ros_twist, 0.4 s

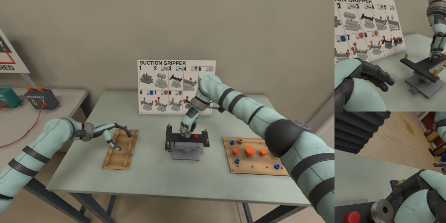R 511 -54 129, 0 1 -100, -66 75 0, 21, tips 13 16 104, 13 62 106, 5 36 62. L 439 188 151, -26 -72 -65, -94 34 0, 55, tips 12 -6 105, 18 -73 106, 3 -73 106. Base. Camera 100 7 626, 73 4 -68, 6 -100 0

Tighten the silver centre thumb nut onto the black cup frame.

right_twist: {linear: {x: -0.001, y: -0.001, z: -0.002}, angular: {x: 0.00, y: -0.02, z: -1.45}}
right_gripper: {position: 0.002}
right_thumb: {thumb_x: 0.003, thumb_y: 0.035, thumb_z: -0.010}
right_index: {index_x: 0.005, index_y: -0.037, index_z: -0.012}
right_middle: {middle_x: 0.000, middle_y: 0.000, middle_z: -0.003}
left_twist: {linear: {x: -0.001, y: -0.001, z: 0.001}, angular: {x: 0.00, y: 0.00, z: 0.00}}
left_gripper: {position: 0.055}
left_thumb: {thumb_x: 0.000, thumb_y: 0.000, thumb_z: 0.000}
left_index: {index_x: 0.000, index_y: 0.000, index_z: 0.000}
left_middle: {middle_x: 0.000, middle_y: 0.000, middle_z: 0.000}
cmd_vel: {linear: {x: 0.000, y: 0.000}, angular: {z: 0.000}}
